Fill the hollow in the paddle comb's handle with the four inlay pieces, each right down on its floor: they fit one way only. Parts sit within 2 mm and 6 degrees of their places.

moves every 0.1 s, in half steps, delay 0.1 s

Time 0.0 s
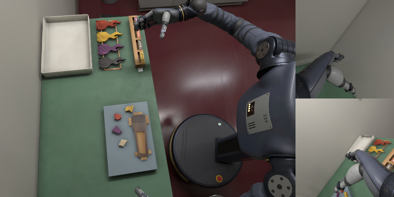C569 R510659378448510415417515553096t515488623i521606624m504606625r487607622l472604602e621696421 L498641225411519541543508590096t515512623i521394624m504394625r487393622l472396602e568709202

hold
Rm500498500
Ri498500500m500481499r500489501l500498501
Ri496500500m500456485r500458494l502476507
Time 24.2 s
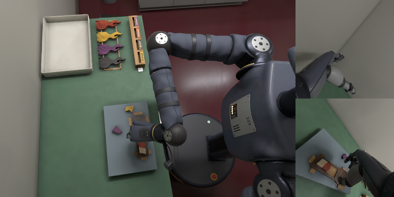C569 R504704289498597524400499494033t515514624i515580625m506543574r490540564l479540559e520648359 L492641210407519530532508594096t515512623i521394624m504394625r487393622l472396602e565709196

R479500573441512499500e554554656
R479502575441512501500e573556650
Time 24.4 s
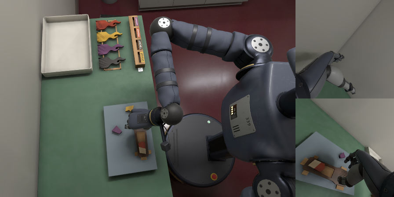C569 R502703295500600503400500498033t515514624i515580625m506543574r490540565l479539560e523651376 L492641210407519530532508594096t515512623i521394624m504394625r487393622l472396602e565709196

R479504573442512501500
R480506571442510503500
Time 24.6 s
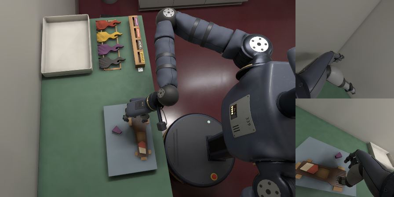C569 R500704302499598481400500503033t515514624i515580625m506543574r490540565l479539560e530657392 L492641210407519530532508594096t515512623i521394624m504394625r487393622l472396602e565709196

R480514569441510505500
R482522566446510505500
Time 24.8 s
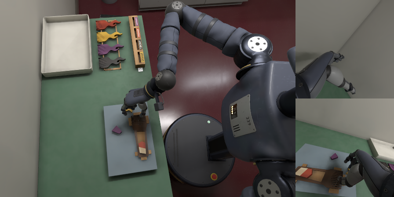C569 R497704309497592460400500507033t515514624i515580625m506543574r490540565l479539560e541662406 L492641210407519530532508594096t515512623i521394624m504394625r487393622l472396602e565709196

R484532552458508505500
R491536533472506503500
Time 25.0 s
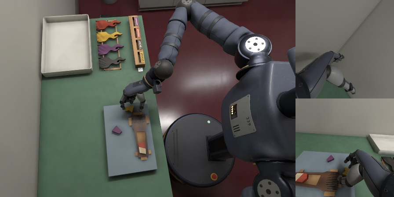C569 R495706316494582443401500511033t515514624i515580625m506543574r490540565l479539560e553666416 L492641210407519530532508594096t515512623i521394624m504394625r487393622l472396602e565709196

R495526513
R499510504496502501500
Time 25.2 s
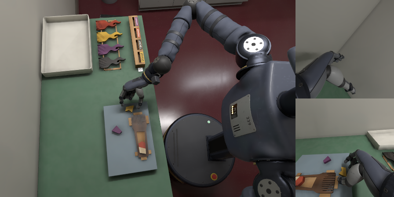C569 R494709319492575434401500513033t515514624i515580625m506543574r490540565l479539560e559669420 L492641211407519530532508594096t515512623i521394624m504394625r487393622l472396602e565709196

hold
hold
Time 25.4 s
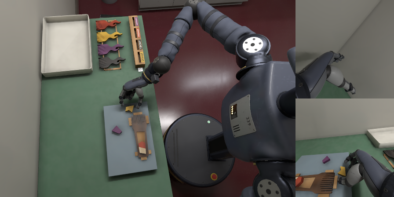C569 R494711320491574433401500513033t515514624i515580625m506543574r490540565l479539560e560670420 L492641210407519530532508594096t515512623i521394624m504394625r487393622l472396602e565709196

R496508492t500504500i500496500
R494516485t500505500i500495500
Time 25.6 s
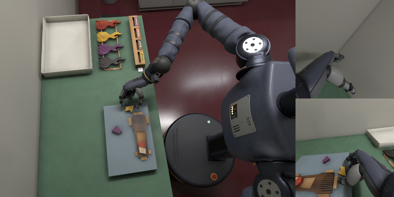C569 R494710320491574433401500514033t515514624i515580625m506543574r490540565l479539560e560670420 L492641210407519530532508594096t515512623i521394624m504394625r487393622l472396602e565709196

R496522488t500505500i500495500
R498520495t500504500i500495500
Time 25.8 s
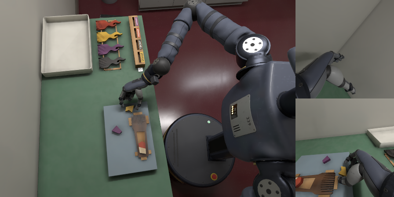C569 R493712318491574433401500514029t515516624i515577625m506543574r490540565l479539560e559671419 L492641210407519530532508594096t515512623i521394624m504394625r487393622l472396602e565709196

R500516500t500504500i500495500
R500510500i500495500
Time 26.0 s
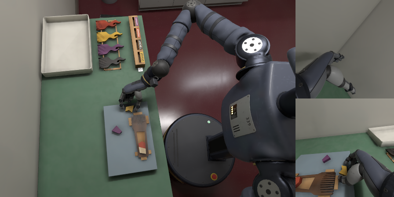C569 R493714318491574433401500514025t515519624i515574625m506543574r490540565l479539560e559673418 L492641210407519530532508594096t515512623i521394624m504394625r487393622l472396602e565709196

R500504500t500504500i500495500
Rt500504500i500495500
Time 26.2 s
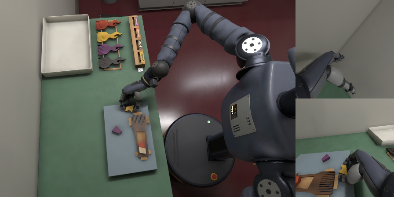C569 R493716318491574433401500514021t515521624i515571625m506543574r490540565l479539560e559673418 L492641210407519530532508594096t515512623i521394624m504394625r487393622l472396602e565709196

Rt500504500i500495500
Rt500504500i500495500
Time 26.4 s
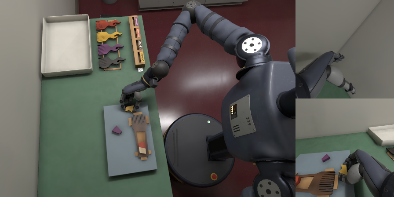C569 R493716318491574433401500514018t515523624i515569625m506543574r490540565l479539560e559673418 L492641210407519530532508594096t515512623i521394624m504394625r487393622l472396602e565709196

Rt500503499i500496499
Rt501509498i502490497m500500498r500500498l500500498
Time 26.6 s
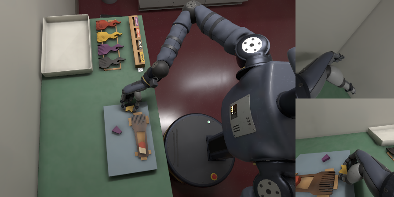C569 R493716318491574433401500514016t515524625i515567626m506543574r490540565l479539560e559673418 L492641210407519530532508594096t515512623i521394624m504394625r487393622l472396602e565709196

Rt501516496i502484495m500500497r500500497
Rt501517496i502484495m500500497l501500497
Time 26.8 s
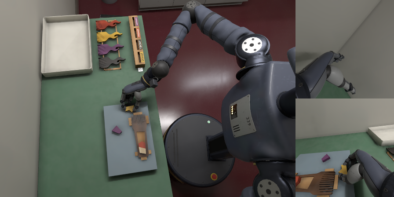C569 R493716318491574433401500514015t515524624i515566625m506543573r490540564l479539559e559673418 L492641210407519530532508594096t515512623i521394624m504394625r487393622l472396602e565709196

Rt501518495m500500497r500500497
Ri503484495m500500497r500500497l501501498
R500498500m500500497l500500498
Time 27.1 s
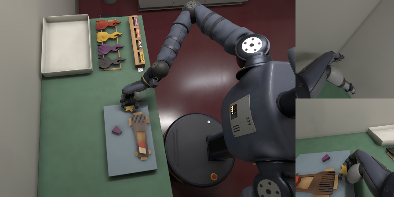C569 R493716318491574433401500514014t515525624i515566625m506543570r491540562l479539557e559673418 L492641210407519530532508594096t515512623i521394624m504394625r487393622l472396602e565709196

R501484498m500500497r500500497l500500498e495484502
R504466493500498500500
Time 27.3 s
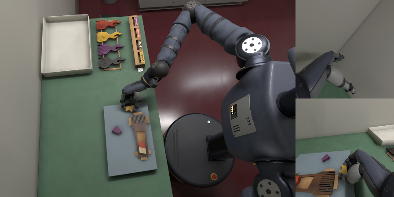C569 R493716318491574433401500514014t515525624i516566625m506544568r491540560l479540555e559673418 L492641210407519530532508594096t515512623i521394624m504394625r487393622l472396602e565709196

R514458473500492500500t502516496m500500497r499501497l500501498
R524460449500486500500
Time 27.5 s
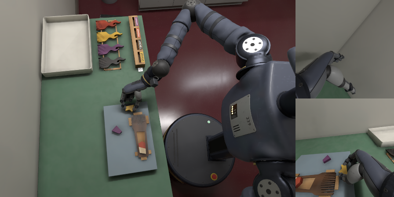C569 R493712317491574433401500513014t515526624i516566625m506544567r491540559l479540554e558671418 L492641210407519530532508594096t515512623i521394624m504394625r487393622l472396602e565709196

R530474430500482500500
R534490419500478500500m500501498r500501499l500501498
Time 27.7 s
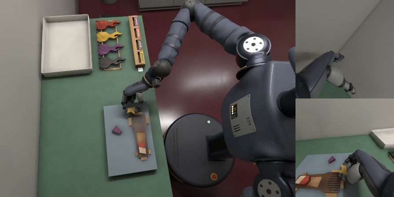C569 R496708312494574433400500508014t515525624i516566625m506544565r490541557l479541553e555670417 L492641210406519530532508594096t515512623i521394624m504394625r487393622l472396602e566709196

R535500417500476500500e454512457
R533504422500478500500e456510455
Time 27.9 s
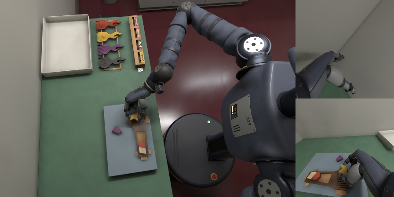C569 R500707304500574432400500501014t515525624i516566625m506544564r490541557l478541552e551672413 L492641210406519530532508594096t515512623i521394624m504394625r487393622l472396602e565709196

R528510438500484500500t502517496m500501499r500502499e467512461
R522514455500488500500
